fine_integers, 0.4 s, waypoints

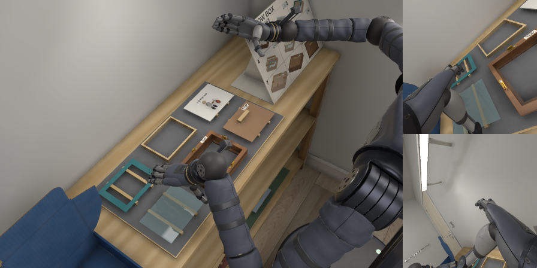R 581 -101 1114, -11 99 1, 90 10 44, 96, tips 15 -36 106, 21 130 107, 4 130 108, -13 131 105, -31 125 83. L 507 305 872, 2 8 -100, -100 -5 -2, 96, tips 15 37 106, 21 -130 107, 4 -130 108, -13 -130 105, -31 -125 83. Camera 93 712 1789, 41 -51 -76, -81 -59 -4
58057,-10106,111411,-8553,-15493,-14613,9600,1460,-3611,10591,2101,12970,10715,378,13031,10793,-1271,13092,10476,-3073,12502,8339,50671,30498,87246,-22238,21145,730,9600,1490,3660,10650,2095,-12976,10679,383,-13009,10790,-1266,-13046,10469,-3067,-12501,8341

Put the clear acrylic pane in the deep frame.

58049,-10113,111394,-8547,-15493,-14609,9600,1468,-3634,10570,2101,12938,10751,387,12971,10828,-1264,13110,10463,-3100,12530,8280,50641,29850,87237,-21884,21650,931,9600,1498,3681,10632,2101,-12926,10756,386,-13009,10786,-1262,-13046,10465,-3099,-12533,8276
